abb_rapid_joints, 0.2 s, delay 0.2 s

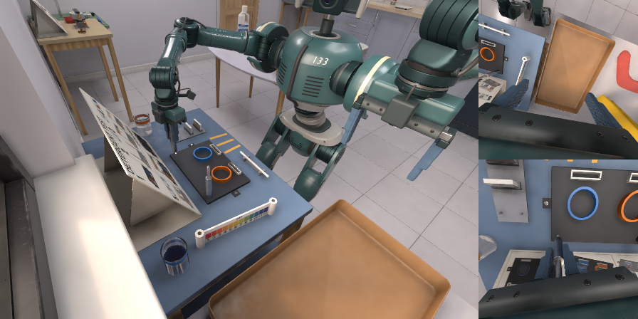R joints 101 36 -106 86 -80 81 -142, 522 -187 100, 0 1 -100, -18 98 1, 18. L joints -18 130 33 89 128 -99 20, 412 373 347, 0 0 -100, 0 100 0, 110. Torso joints 382. Base. Camera 818 429 599, -53 -52 -67, -74 67 7
T_ROB_R: MoveAbsJ [100.8,35.9,-106.1,85.8,-80.1,81.0,-142.4], vmax, fine, tool0;
T_ROB_R: g_MoveTo 18.1;
T_ROB_L: MoveAbsJ [-18.2,129.7,33.4,89.5,127.7,-98.5,20.4], vmax, fine, tool0;
T_ROB_L: g_MoveTo 110.0;
Set_torso [382.4];
Set_base [0.0,0.0,0.0];

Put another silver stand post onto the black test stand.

T_ROB_R: MoveAbsJ [100.7,36.1,-106.2,86.2,-80.3,80.7,-142.0], vmax, fine, tool0;
T_ROB_R: g_MoveTo 0.3;
Set_base [-0.2,0.1,0.0];
